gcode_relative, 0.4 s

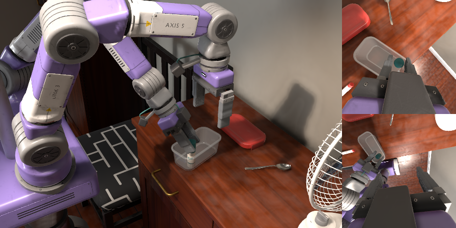R 407 -338 280, 0 0 -100, 0 -100 0, 94. L 428 -228 88, 36 -45 -82, -78 -63 0, 35. Camera -50 -945 801, 41 71 -57, 87 -50 -1

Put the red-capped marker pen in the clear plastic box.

T2 G91 G1 X2.1 Y10.3 Z36.9 A2.2 B0.6 C-1.3 S39.2
